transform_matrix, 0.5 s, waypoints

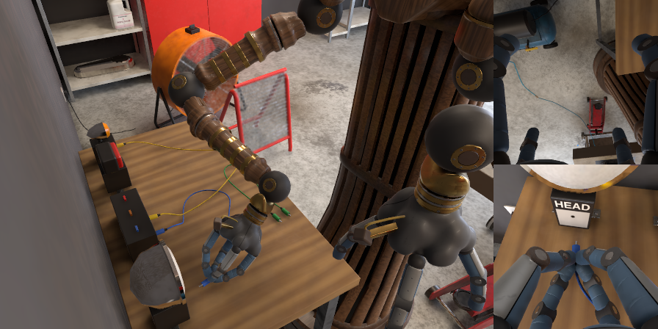R 638 12 61, 72 2 -70, -48 -71 -51, 5, tips 0 -12 178, 12 0 177, 1 12 177, -12 -1 178. L 468 386 355, -1 0 -100, 46 -89 0, 195, tips 0 110 179, 110 0 179, 0 -110 179, -110 0 179. Camera 889 531 898, -44 -63 -63, -81 58 -1
right matrix: 0.507 -0.480 0.716 0.638 -0.700 -0.714 0.017 0.012 0.503 -0.509 -0.698 0.061; gripper: 0.005; thumb: 0.000 -0.012 0.178; index: 0.012 0.000 0.177; middle: 0.001 0.012 0.177; ring: -0.012 -0.001 0.178
left matrix: 0.887 0.461 -0.006 0.468 0.461 -0.887 0.002 0.386 -0.004 -0.004 -1.000 0.355; gripper: 0.195; thumb: 0.000 0.110 0.179; index: 0.110 0.000 0.179; middle: 0.000 -0.110 0.179; ring: -0.110 0.000 0.179

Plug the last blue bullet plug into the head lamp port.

right matrix: 0.442 -0.543 0.714 0.662 -0.742 -0.669 -0.049 0.028 0.504 -0.508 -0.699 0.061; gripper: 0.000; thumb: 0.000 -0.009 0.176; index: 0.007 0.000 0.175; middle: 0.000 0.007 0.174; ring: -0.006 0.000 0.174
left matrix: 0.887 0.461 -0.006 0.468 0.461 -0.887 0.001 0.385 -0.005 -0.003 -1.000 0.355
